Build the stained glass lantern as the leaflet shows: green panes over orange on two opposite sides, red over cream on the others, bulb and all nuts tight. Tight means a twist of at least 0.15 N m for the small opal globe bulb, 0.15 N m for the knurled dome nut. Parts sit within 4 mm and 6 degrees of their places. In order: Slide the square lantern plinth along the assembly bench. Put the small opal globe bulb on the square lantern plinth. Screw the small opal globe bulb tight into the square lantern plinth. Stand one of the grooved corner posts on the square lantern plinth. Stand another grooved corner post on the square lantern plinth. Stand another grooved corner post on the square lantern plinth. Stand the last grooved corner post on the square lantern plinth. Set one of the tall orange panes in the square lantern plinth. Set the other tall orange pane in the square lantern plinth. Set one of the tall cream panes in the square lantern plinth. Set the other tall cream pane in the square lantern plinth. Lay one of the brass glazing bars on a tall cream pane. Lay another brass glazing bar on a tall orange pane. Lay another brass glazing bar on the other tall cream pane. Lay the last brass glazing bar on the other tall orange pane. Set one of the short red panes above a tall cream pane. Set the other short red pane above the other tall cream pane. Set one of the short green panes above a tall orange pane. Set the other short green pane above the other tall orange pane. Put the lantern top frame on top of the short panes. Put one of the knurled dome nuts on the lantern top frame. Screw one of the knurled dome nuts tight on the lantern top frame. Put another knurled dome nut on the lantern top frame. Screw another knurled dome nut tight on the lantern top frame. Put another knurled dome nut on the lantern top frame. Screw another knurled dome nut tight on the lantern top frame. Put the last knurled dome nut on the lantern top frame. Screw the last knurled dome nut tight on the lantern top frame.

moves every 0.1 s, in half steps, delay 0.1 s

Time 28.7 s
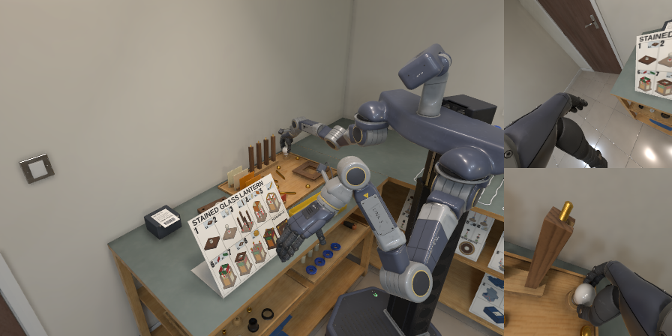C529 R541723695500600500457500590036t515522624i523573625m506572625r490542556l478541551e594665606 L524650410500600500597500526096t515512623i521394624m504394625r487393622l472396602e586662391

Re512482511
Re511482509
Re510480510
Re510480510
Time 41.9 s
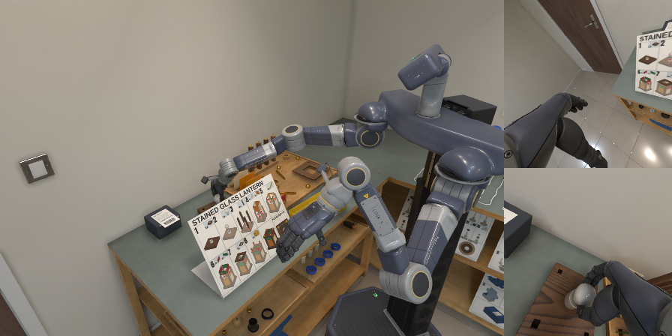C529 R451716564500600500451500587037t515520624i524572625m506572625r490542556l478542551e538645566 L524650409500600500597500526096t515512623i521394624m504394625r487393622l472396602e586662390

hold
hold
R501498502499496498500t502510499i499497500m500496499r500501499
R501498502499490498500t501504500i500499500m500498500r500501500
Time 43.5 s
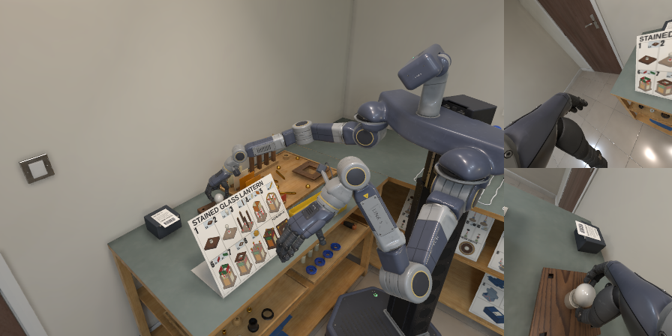C529 R451716565501600500402500479047t515515625i524577625m506578625r490540564l479540558e551648587 L524650410500600500597500526096t515512623i521394624m504394625r487393622l472396602e586662391

Ri500495500m500495500
R503498498500500500500t500503499i500498499m500498499
R504498499500510500500t500507499i499496499m500497499r500500499l500500499
R503498501500520500500t501512498i499495499m500495499r500500497l500500497
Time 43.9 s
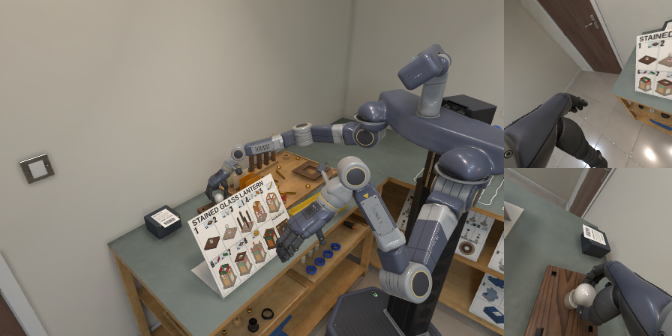C529 R451716565500600500404500472038t515520625i524573625m506573625r490540566l479539559e551651586 L524650410500600500597500526096t515512623i521394624m504394625r487393622l472396602e586662391

R503498501500534500500i499494499m500495499
R503498501500550500500t502512498i499493499m500494499r500500497
R503498501500558500500r500500497l501501498e487482492
R502498499500560500500l501501498
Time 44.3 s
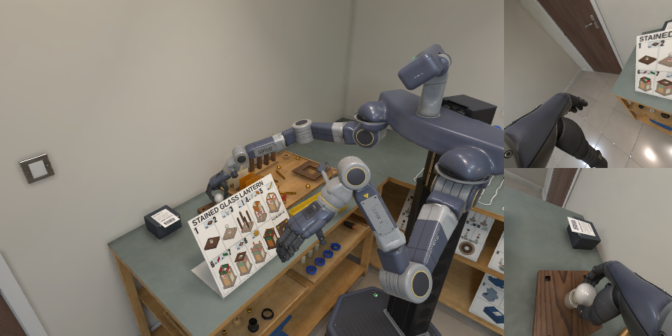C529 R451716565500600500400500496036t515521624i524573625m506572625r490540563l479539556e551647587 L524650410500600500597500526096t515512623i521394624m504394625r487393622l472396602e586662391

R502498499500562500500r500500497l501501498
R502498499500564500500r500500497l500500498
R502498499500566500500
R503498501500572500500r500501497l500500498e463494443
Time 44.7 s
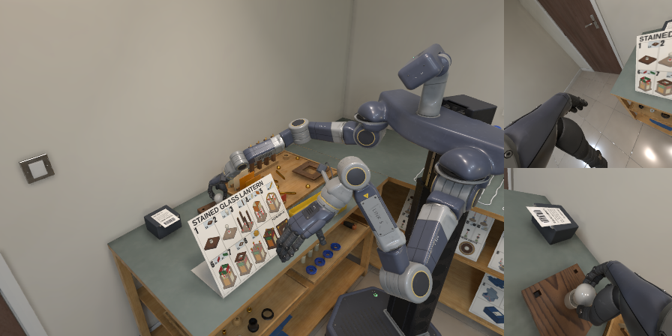C529 R451716565500600500409501541036t515521625i524572625m506572625r490540560l479540554e547645583 L524650409500600500597500526096t515512623i521394624m504394625r487393622l472396602e586662391

R503498501500572500500
R503498501502560499500
R503498501502544499500i499495499r500501499l500501499
R503498501500528500500
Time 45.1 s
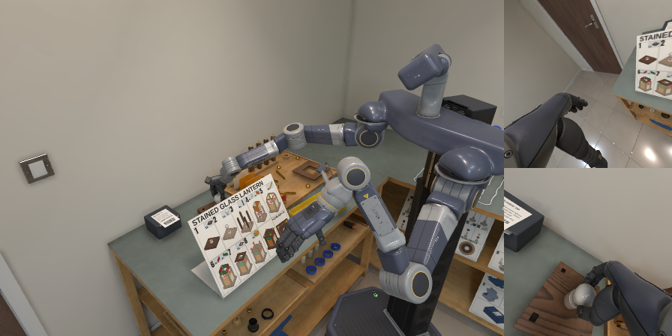C529 R451716565501600500443500582036t515520625i524572625m506572625r490541557l479540552e539645570 L524650409500600500597500526096t515512623i521394624m504394625r487393622l472396602e586662391

R503498501500514500500
R503498501500506500500r499501499
hold
hold
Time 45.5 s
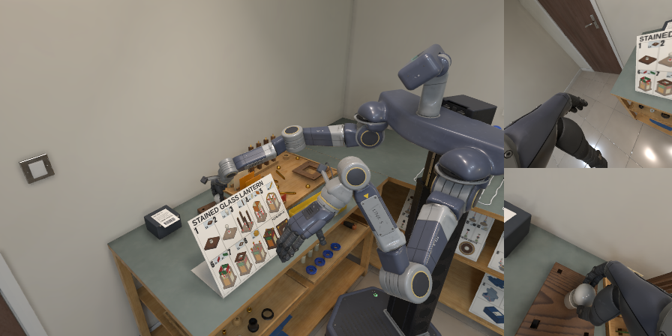C529 R451716565501600500452501588036t515520625i524572625m506572625r490542556l478541551e537645565 L524650409500600500597500526096t515512623i521394624m504394625r487393622l472396602e586662391

R503498501501496502500t501508499i500497500m500497499
R503498501501490502500t500501500i500499500m500499500
R503498501500478500500t500499500i500501500m500501500
R503498501500462500500t500498500i500503500m500503500
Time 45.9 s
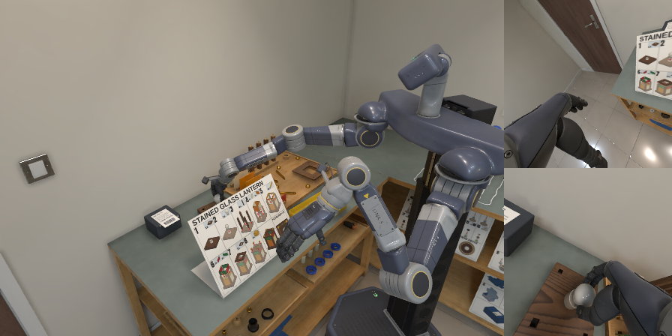C529 R451716565500600500447500585038t515519625i524573626m506572626r490542556l478541551e538645566 L524650409500600500597500526096t515512623i521394624m504394625r487393622l472396602e586662391

R502498499500438500500t499497500i500504500m500504500e529492560
R503498501498418501500t499496500i500504500m500505500r500499502l500499501
R503498501498416501500l501498503
R504498499498424501500t500499500r500499506l501498505e532510543
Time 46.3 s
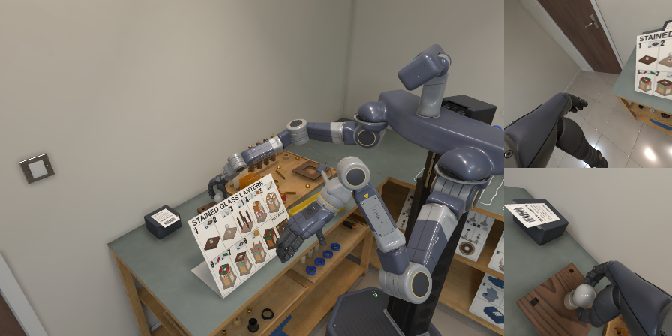C529 R451716565500600500413500549046t514515625i524577626m506577626r490542557l478541552e544644579 L524650409500600500597500526096t515512623i521394624m504394625r487393622l472396602e586662391

R503498498500430500500
R502498499500432500500
R502498499498438501500r500500502l500500502
R502498499498444501500t501503500i500498500m500498500r500499504l500500503
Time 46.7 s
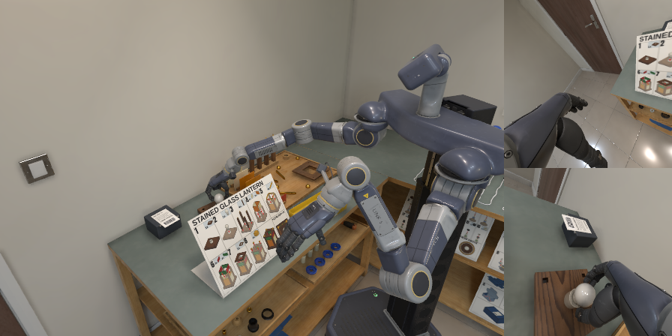C529 R451716565501600500400501498048t514515625i524577626m506578626r490541562l479539556e550647587 L524650409500600500597500526096t515512623i521394624m504394625r487393622l472396602e586662391

R503498501500456500500t501506500i500495500m500494500
R503498498500472500500i500495500
Rt500506500i500495500m500495500
R503498498500502500500t500504499i500498499m500499499
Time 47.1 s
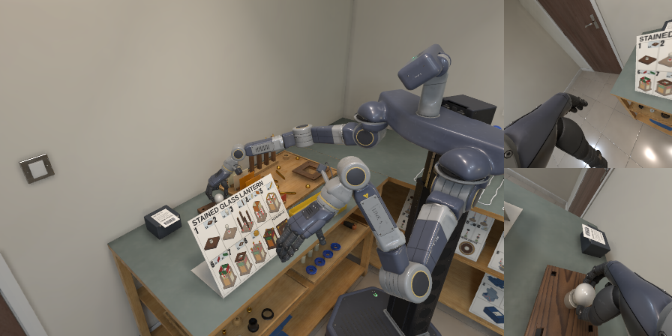C529 R451716565500600500404500471039t515519625i524574626m506573626r490540566l478539559e551652586 L524650410500600500597500526096t515512623i521394624m504394625r487393622l472396602e586662391

R503498498500512500500t500508498i499496499m500497499r500501498l501500498
R503498498501524502500t501512497i499495499m500496498r500500497e499484506
R502498499501538502500l501500497
R503498501500552500500t503512498i499494499m500494499r500500497
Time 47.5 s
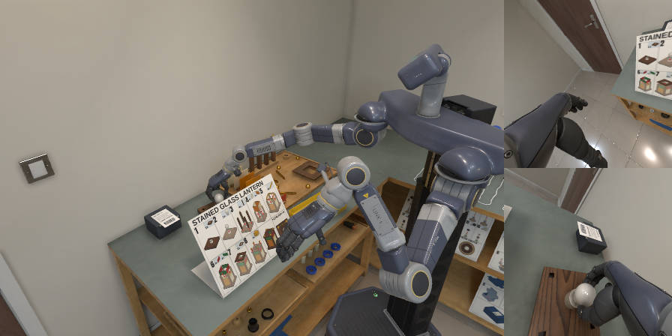C529 R451716565500600500401500484037t514521624i524573625m506572625r490540564l479539557e551650587 L524650410500600500597500526096t515512623i521394624m504394625r487393622l472396602e586662391

R502498499500560500500r500500497l501500498
R502498499500560500500l501501498e476476480
R502498499500560500500r500500497l500500498
R502498499500562500500
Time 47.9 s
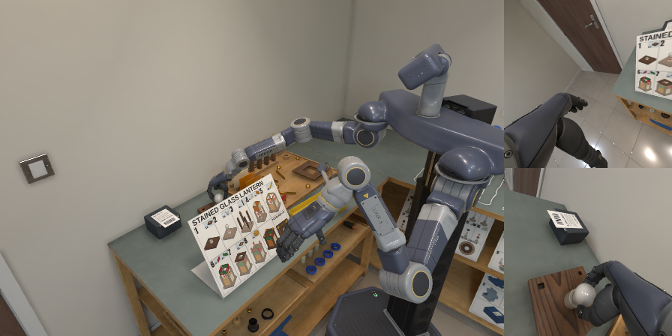C529 R451716565500600500404500527036t515521624i523572625m507572625r490540561l479540555e549645586 L524650409500600500597500526096t515512623i521394624m504394625r487393622l472396602e586662391

R502498499500566500500m500496498r500501497l500500498e464492452
R502498499500572500500
R502498499500568500500
R503498501500558500500r500501498l500501499
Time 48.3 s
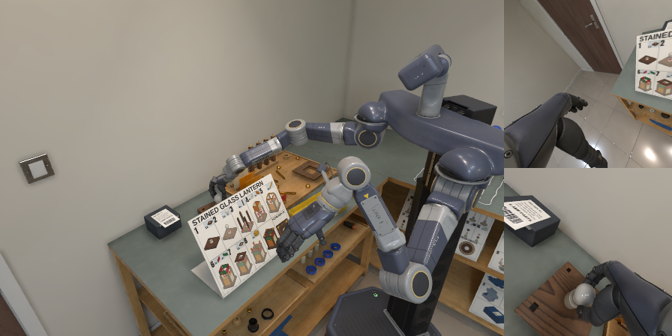C529 R451717565500600500429500570036t515520624i523572625m507572625r490541558l479540553e542643576 L524650409500600500597500526096t515512623i521394624m504394625r487393622l472396602e586662391

R503498501500542500500
R503498501500524500500
R503498501500512500500i500495499r500502499l500501499
hold
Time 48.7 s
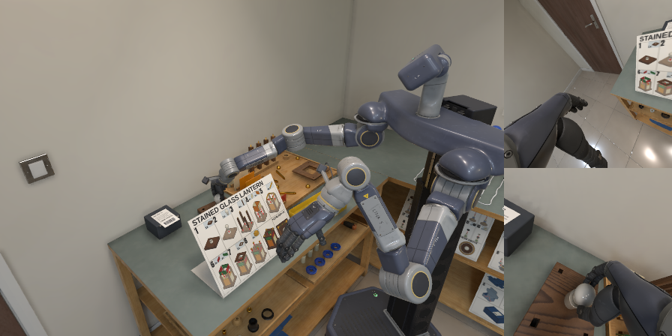C529 R451717565500600500450500586036t514520624i523572625m507572625r490542556l478541552e538645567 L524650409500600500597500526096t515512623i521394624m504394625r487393622l472396602e586662390

hold
R501498502499496498500t502509499i500496500m500497500
R501498502499490498500t501503500i500499500m500499500r500499500
R501498502500478500500t500499500i500501500m500501500
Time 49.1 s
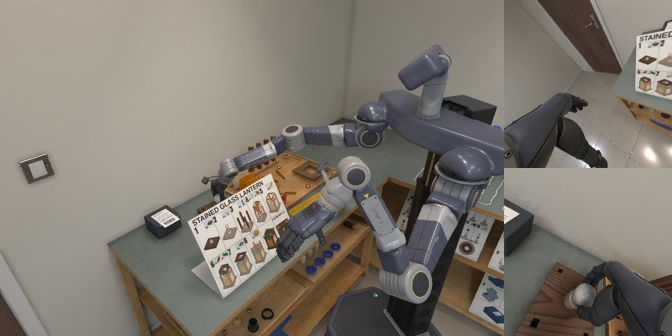C529 R451717565500600500449500586037t515520624i524572625m507572625r490543556l478541551e538645566 L525650409500600500597500526096t515512623i521394624m504394625r487393622l472396602e586662390

R501498502500462500500t499498500i500503500m500503500e517492539
R503498501497436499500t499497500i500504500m500504500
R504500499497414499500t499497500i500504500m500504500e540498572
R504500499498410501500
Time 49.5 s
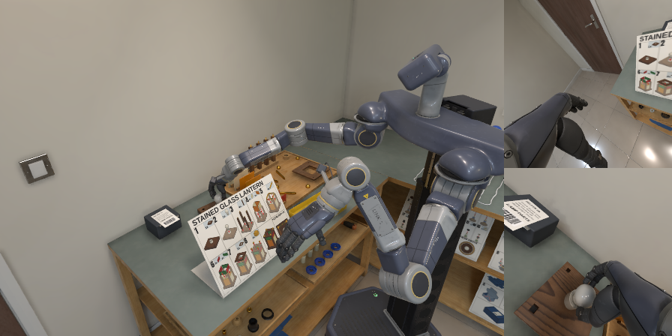C529 R451716565501600500421501561043t514517625i524575625m507575625r490542556l478541551e542643576 L524650409500600500597500526096t515512623i521394624m504394625r487393622l472396602e586662391

R503498501498418501500t500499500r500498502l500499501
R502498499498428501500t501500500m500501500r500498506l501498505e523512526
R502498499498434501500l500499504
R502496499499440503500m500501500l500499503
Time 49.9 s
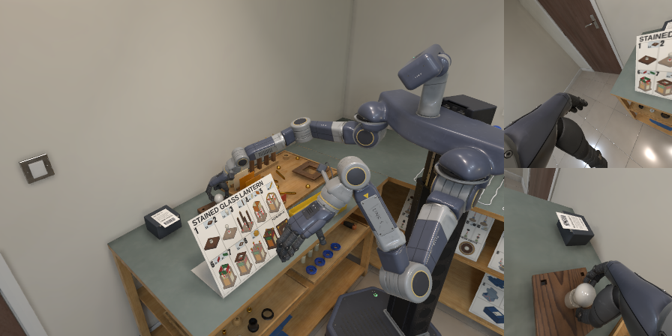C529 R451717565501600500400501505047t515515625i524577625m507577625r491540560l478540554e549645586 L524650410500600500597500526096t515512623i521394624m504394625r487393622l472396602e586662391

R503498498498446501500r500500502l500500502
R504498499500454500500t500506500i500495500m500495500r500500505l501499505
R503498498500470500500m500495500
R502498499501486502500i500495500m500495500
